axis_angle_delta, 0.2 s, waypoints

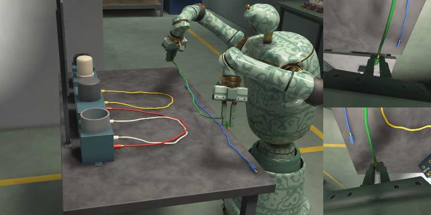R 522 -240 164, 10 -40 -91, 96 29 -2, 14. L 509 473 162, 14 39 -91, -97 25 -5, 15. Base. Camera 1023 1574 754, -23 -88 -41, -97 24 3

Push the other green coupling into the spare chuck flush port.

right position: -0.2 -1.0 3.0; rotation: -0.04 0.07 1.00 6.5; gripper: 0.0
left position: 1.0 -4.4 3.0; rotation: -0.08 -0.13 -0.99 7.1; gripper: 0.0
base: 0.1 0.0 0.0
